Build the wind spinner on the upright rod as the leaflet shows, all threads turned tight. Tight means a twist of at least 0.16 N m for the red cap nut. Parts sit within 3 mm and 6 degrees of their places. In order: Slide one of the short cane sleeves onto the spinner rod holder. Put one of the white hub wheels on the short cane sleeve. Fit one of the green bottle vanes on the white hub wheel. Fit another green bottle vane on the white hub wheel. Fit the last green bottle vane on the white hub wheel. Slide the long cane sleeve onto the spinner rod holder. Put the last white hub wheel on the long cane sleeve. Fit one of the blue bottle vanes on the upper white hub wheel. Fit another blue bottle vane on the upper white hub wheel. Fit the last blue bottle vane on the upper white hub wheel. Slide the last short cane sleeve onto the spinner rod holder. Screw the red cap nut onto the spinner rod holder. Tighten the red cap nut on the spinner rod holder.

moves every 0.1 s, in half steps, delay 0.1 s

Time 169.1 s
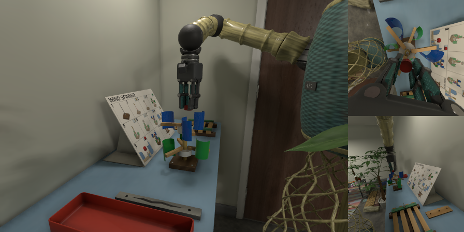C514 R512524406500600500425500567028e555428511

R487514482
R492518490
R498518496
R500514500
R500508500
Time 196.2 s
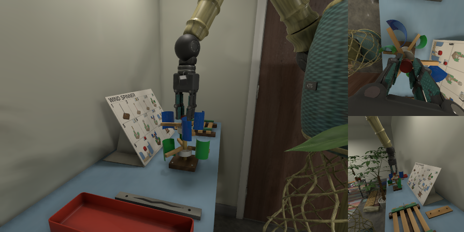C514 R508532401500600500419500558028e571377434

R502504502502550500500
R502504504502518500500
hold
hold
R502504502502502500510
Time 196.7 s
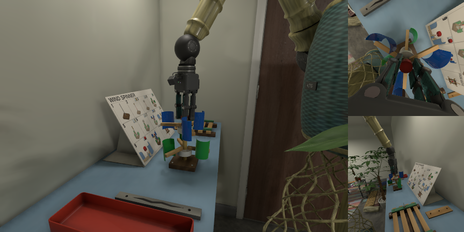C514 R509532401500600499450501587028e573376424

hold
hold
R500500500
R500500500500484500500e500500502
R500500500500450500500
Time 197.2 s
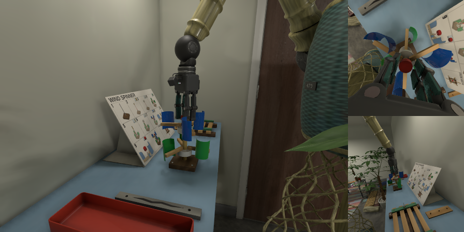C514 R509533402500600500451500587038e574376423

R500500498500426500500
R500498500500418500500
R500498500502416500500
R500498500502416502500
R500500498500432500462
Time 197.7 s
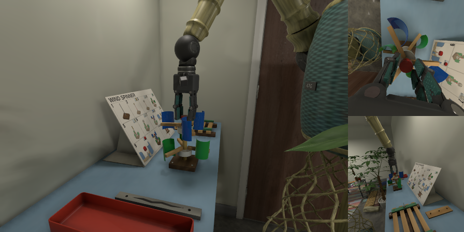C514 R509533402500600500408500540038e571377434

R500500500500468500500
R500500500500492500500
hold
hold
hold
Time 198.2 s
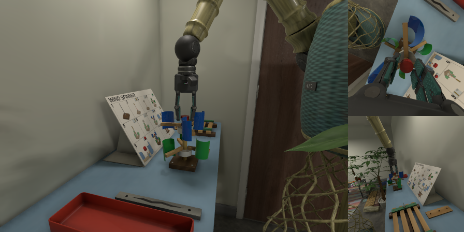C514 R509533402500600500400500510032e569379441

hold
hold
R502500500500522500500e502498490
R502502500500568500500
R502502502498604500500
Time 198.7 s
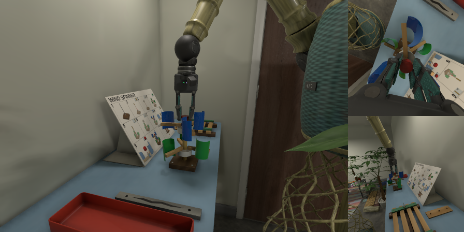C514 R509533402500600500401500515028e569378440

R502502502500618500500e525488413
R502502502500598500500
R502500504500554500500
hold
hold
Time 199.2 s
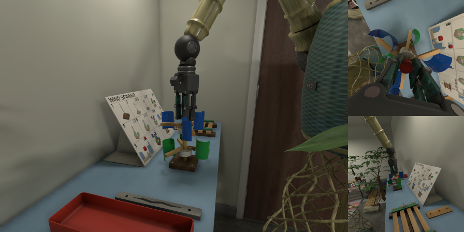C514 R508533401500600500441500581028e573376424

R502500504502506500515
hold
hold
hold
hold
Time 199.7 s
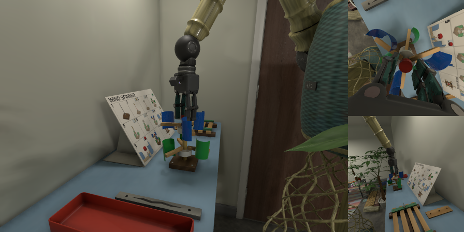C514 R509533402500600500443500582043e574376423

hold
hold
R500484500
R502466500
R506456498
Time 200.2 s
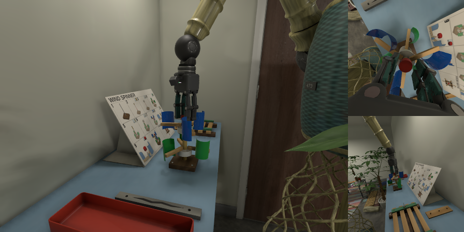C514 R509532402500600500444500583043e575376422

R510454498
R516444499e541468515
R526434497
R534424497
R536424495
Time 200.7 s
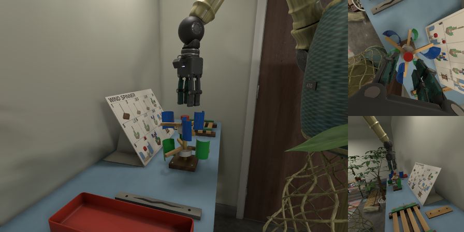C514 R512517401500600500444500583043e586367425

R530430495e561466518
R526442499
R518458501
R512472498
R506484496
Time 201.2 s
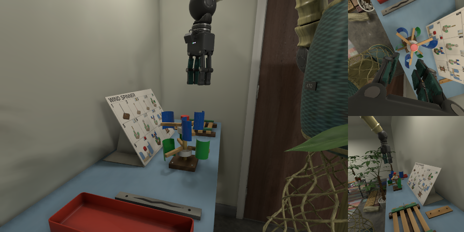C514 R520500401500600500444500583043e602358428

hold
hold
hold
hold
hold
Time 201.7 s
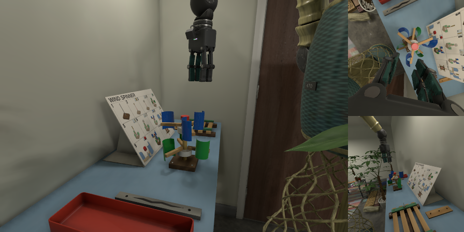C514 R521498400500600500444500583043e604358428

hold
hold
hold
hold
hold
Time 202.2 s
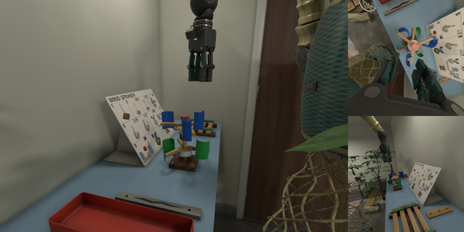C514 R521498400500600500444500583043e604358428

hold
hold
hold
hold
hold
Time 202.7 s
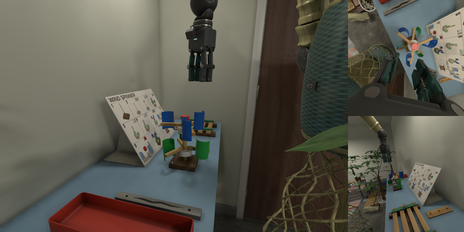C514 R521498400500600500444500583043e604358428

done
